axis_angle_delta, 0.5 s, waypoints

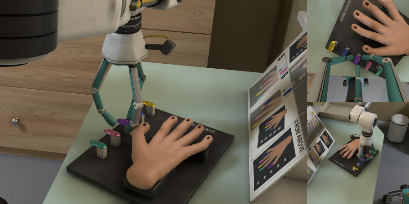R 500 -62 44, 0 0 -100, -54 -84 0, 31, tips 0 -21 199, 19 11 199, -19 11 199. Camera 513 -759 509, 6 86 -51, 100 -4 4

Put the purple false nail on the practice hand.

position: 0.0 0.0 0.0; gripper: 2.1; thumb: 0.0 0.2 0.0; index: -0.4 -0.2 0.0; middle: 0.7 -0.4 0.0
